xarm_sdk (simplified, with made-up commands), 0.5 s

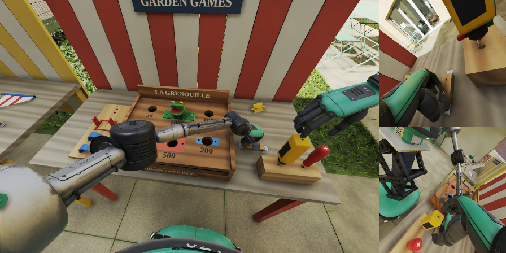R 405 -293 1022, -1 0 -100, -16 99 0, 64, tips 15 7 124, 21 86 125, 4 86 125, -12 88 122, -27 86 110. L 518 -200 776, 4 -6 -100, -49 87 -7, 1, tips 17 -34 106, 18 -57 108, 6 -44 71, -10 -41 63, -21 -40 57. Base. Head 8 45. Camera 117 11 1333, 64 10 -76, 14 -99 -1
right.set_servo_cartesian([404.8, -293.1, 1021.8, 179.7, -0.2, -170.7])
right.set_gripper_position(571)
right.move_thumb(15.2, 7.0, 124.3)
right.move_index(20.9, 86.4, 125.5)
right.move_middle(4.4, 86.5, 125.3)
right.move_ring(-12.1, 87.8, 121.8)
right.move_little(-26.5, 85.8, 110.1)
left.set_servo_cartesian([518.0, -200.5, 776.4, -175.7, 0.5, -150.3])
left.set_gripper_position(9)
left.move_thumb(17.5, -34.2, 105.7)
left.move_index(18.4, -56.8, 108.1)
left.move_middle(6.3, -43.7, 70.7)
left.move_ring(-9.8, -40.9, 62.8)
left.move_little(-21.3, -39.6, 56.5)
base.move(0.0, 0.0, 0.0)
head.move(8.0, 44.6)

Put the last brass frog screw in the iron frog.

right.set_servo_cartesian([404.8, -293.0, 1021.9, 179.7, -0.2, -170.7])
right.set_gripper_position(574)
right.move_thumb(15.3, 6.7, 124.3)
right.move_index(20.9, 86.6, 125.5)
right.move_middle(4.4, 86.3, 125.3)
right.move_ring(-12.1, 87.6, 121.8)
right.move_little(-27.4, 89.3, 108.7)
left.set_servo_cartesian([517.9, -201.0, 828.9, -175.7, 0.6, -148.8])
left.set_gripper_position(3)
left.move_thumb(17.5, -34.9, 105.6)
left.move_index(18.5, -55.3, 107.5)
left.move_middle(6.2, -43.6, 71.2)
left.move_ring(-9.8, -41.1, 62.8)
left.move_little(-21.0, -39.6, 56.4)
base.move(0.0, 0.1, 0.0)
head.move(8.0, 44.4)
